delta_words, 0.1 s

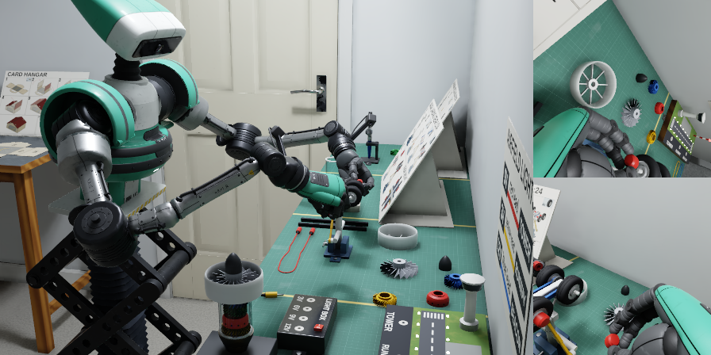R 125 465 1272, 14 86 48, 99 -14 -3, 6, tips 15 34 124, 24 59 126, 6 51 124, -10 42 57, -22 42 52. L 210 463 1472, -24 -1 -97, -60 -79 16, 7, tips 15 -36 124, 24 -62 126, 6 -53 124, -10 -42 60, -21 -40 55. Base. Camera 617, -1 29 96, 100 2 0

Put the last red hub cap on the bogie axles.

R right 0 close 6t502506498i499493498m500500500r500500500l500500500 L left 8 down 2 near 10 tipnear 1 ccw 2 close 7t501496499i500504499m500501500r500501499l500500500
